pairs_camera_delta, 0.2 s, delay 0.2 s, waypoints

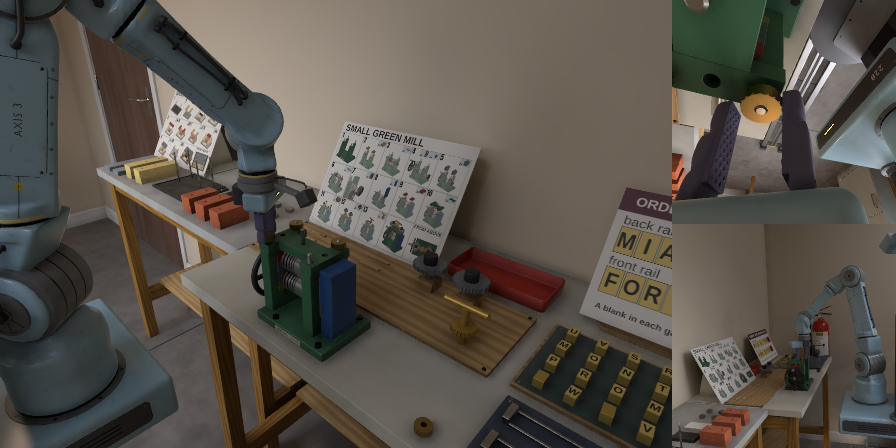R -128 19 759, 1 91 42, -23 41 -88, 32. Base. Camera 1369, -1 -91 -42

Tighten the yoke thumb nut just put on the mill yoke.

position x=+5 y=+0 z=+1 rotation rx=+0.1 ry=-15.6 rz=-6.9 grip=-14 | base forward=+0 left=+1 turn_left=+0.0
